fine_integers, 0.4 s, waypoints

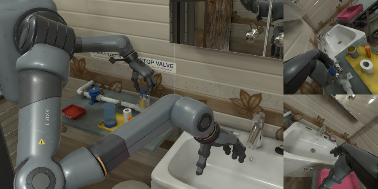R 389 -425 216, 0 1 -100, 100 0 0, 96, tips 17 -13 122, 29 106 123, 6 107 125, -18 107 121. L 567 183 126, 1 1 -100, -46 89 0, 35, tips 17 -21 124, 26 -73 125, 6 -73 124, -13 -40 67. Base. Camera -158 -917 819, 48 74 -48, 82 -57 -5
38949,-42487,21567,-22189,-22199,-142,9600,1683,-1269,12194,2906,10596,12350,560,10700,12461,-1797,10679,12108,56718,18348,12636,-7362,30458,55,3534,1706,-2105,12382,2589,-7281,12459,560,-7297,12430,-1311,-4034,6701,0,0,0

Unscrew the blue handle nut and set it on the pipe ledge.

38931,-42478,21576,-22189,-22199,-143,9600,1682,-1267,12195,2905,10594,12350,560,10698,12462,-1797,10676,12109,56737,18355,12581,-7503,30418,59,2337,1706,-3055,12382,2489,-6481,12459,560,-6497,12430,-1312,-4029,6718,2,0,-2
